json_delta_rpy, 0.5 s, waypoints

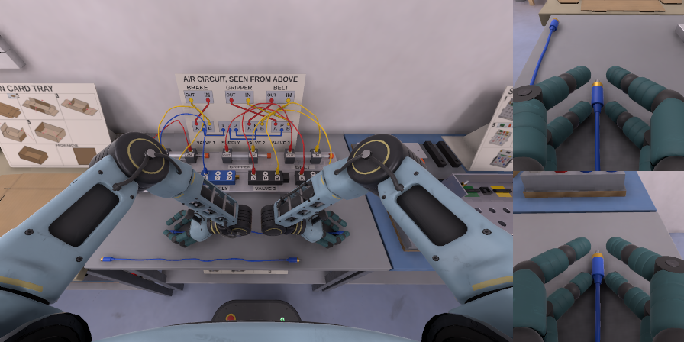R 350 -252 27, -1 -94 -34, -100 1 0, 12, tips 19 -14 131, 19 14 131, -19 14 131, -19 -14 131. L 354 253 27, 1 94 -34, 100 -1 0, 12, tips 19 14 131, 19 -14 131, -19 -14 131, -19 14 131. Base. Head 0 53. Camera 128 0 625, 60 0 -80, 0 -100 0

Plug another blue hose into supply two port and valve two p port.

{"right": {"position": {"x": 0.4, "y": 0.2, "z": -0.4}, "rotation": {"roll": 0.1, "pitch": -0.1, "yaw": 0.1}, "grip": 0.00, "thumb": {"thumb_x": 0.0, "thumb_y": 10.0, "thumb_z": 0.1}, "index": {"index_x": 0.0, "index_y": -9.7, "index_z": 0.0}, "middle": {"middle_x": 0.0, "middle_y": -5.2, "middle_z": -0.4}, "ring": {"ring_x": 0.0, "ring_y": 4.7, "ring_z": -0.5}}, "left": {"position": {"x": -0.1, "y": -0.3, "z": -0.7}, "rotation": {"roll": -0.1, "pitch": 0.1, "yaw": 0.0}, "grip": 0.00, "thumb": {"thumb_x": 0.0, "thumb_y": -10.6, "thumb_z": -1.0}, "index": {"index_x": 0.0, "index_y": 9.7, "index_z": 0.0}, "middle": {"middle_x": 0.0, "middle_y": 2.2, "middle_z": 0.2}, "ring": {"ring_x": 0.0, "ring_y": -4.3, "ring_z": -0.2}}, "base": {"forward": 0.0, "left": 0.1, "turn_left": 0.0}, "head": {"pan": 0.1, "tilt": -0.1}}
